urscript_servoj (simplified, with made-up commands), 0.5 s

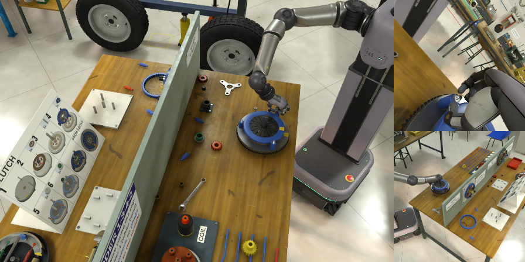R joints 91 48 64 73 139 76 70, 472 -189 77, -2 4 -100, -50 87 4, 11, tips 14 23 91, 15 56 92, 5 36 62, -8 34 55. Torso joints 797. Base. Camera 1463 283 1244, -46 -43 -78, -69 73 0
servoj([1.5958, 0.8382, 1.1131, 1.2727, 2.4310, 1.3321, 1.2152])
rq_move(220)
set_thumb([0.014, 0.023, 0.091])
set_index([0.015, 0.056, 0.092])
set_middle([0.005, 0.036, 0.062])
set_ring([-0.008, 0.034, 0.055])
set_torso([0.797])
set_base([0.000, 0.000, 0.0000])

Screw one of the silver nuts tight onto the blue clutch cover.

servoj([1.5809, 0.5867, 1.0887, 1.0749, 2.2618, 1.7030, 0.6669])
rq_move(217)
set_thumb([0.014, 0.022, 0.090])
set_middle([0.005, 0.037, 0.062])
set_base([0.000, 0.000, 0.0003])
